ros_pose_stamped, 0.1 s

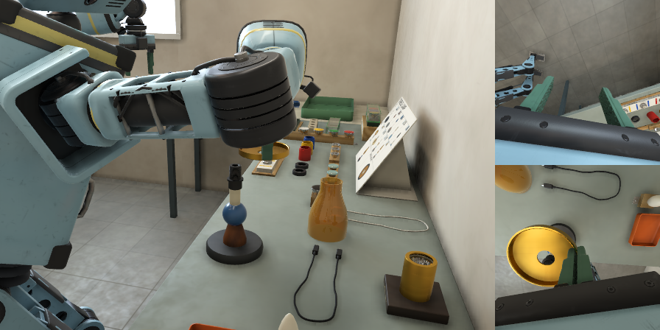R 385 -335 278, 0 -1 -100, -53 -85 0, 3. L 426 431 361, 1 0 -100, 100 8 1, 74. Base. Camera -113 -948 529, 56 76 -33, 81 -59 2
right_pose: {position: {x: 0.3849, y: -0.3355, z: 0.2778}, orientation: {x: 0.962, y: -0.274, z: 0.002, w: 0.003}}
right_gripper: {position: 0.0028}
left_pose: {position: {x: 0.4262, y: 0.4313, z: 0.3608}, orientation: {x: 0.680, y: 0.733, z: 0.002, w: 0.004}}
left_gripper: {position: 0.0742}
base: {forward: 0.0000, left: 0.0000, turn_left: 0.000}

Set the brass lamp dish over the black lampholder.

right_pose: {position: {x: 0.3737, y: -0.2995, z: 0.2697}, orientation: {x: 0.987, y: -0.159, z: 0.003, w: 0.002}}
right_gripper: {position: 0.0001}
left_pose: {position: {x: 0.4264, y: 0.4312, z: 0.3612}, orientation: {x: 0.680, y: 0.733, z: 0.002, w: 0.004}}
base: {forward: 0.0001, left: 0.0001, turn_left: 0.000}
